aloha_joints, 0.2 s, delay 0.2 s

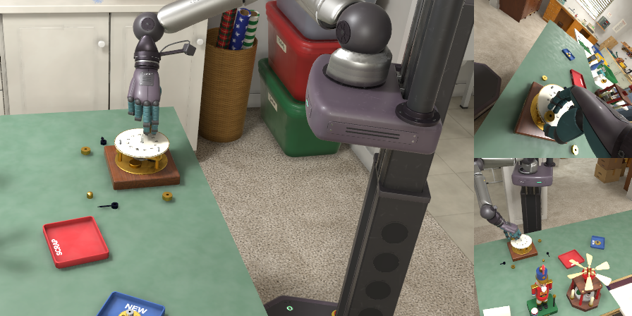R joints 57 89 67 81 135 -64 87, 517 -60 98, -1 -1 -100, -16 99 0, 29, tips 15 25 124, 24 69 125, 6 68 125, -10 40 66, -22 40 59. Torso joints 843. Base. Camera 260 1416 977, 2 -84 -54, -99 -9 11
[0.992, 1.558, 1.165, 1.409, 2.355, -1.120, 1.511, 0.30, 0.015, 0.025, 0.124, 0.024, 0.069, 0.125, 0.006, 0.068, 0.125, -0.010, 0.040, 0.066, -0.022, 0.040, 0.059, 0.843, 0.000, 0.000, 0.000]

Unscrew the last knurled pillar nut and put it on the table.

[1.082, 1.325, 0.926, 1.776, 2.319, -0.334, 2.323, 0.18, 0.015, 0.031, 0.124, 0.024, 0.063, 0.125, 0.006, 0.061, 0.125, -0.010, 0.040, 0.066, -0.021, 0.040, 0.059, 0.843, 0.000, 0.000, 0.000]
